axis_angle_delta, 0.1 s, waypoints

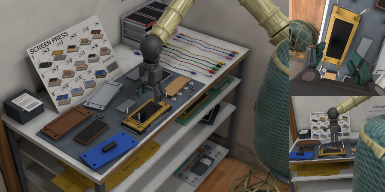R 614 82 99, 1 0 -100, 97 -23 1, 74. Base. Camera 80 1346 1107, 33 -74 -59, -91 -40 0

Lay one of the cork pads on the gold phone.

position: -0.6 -3.8 3.2; rotation: -0.29 0.38 -0.88 0.3; gripper: 6.8
base: 0.0 0.0 0.1
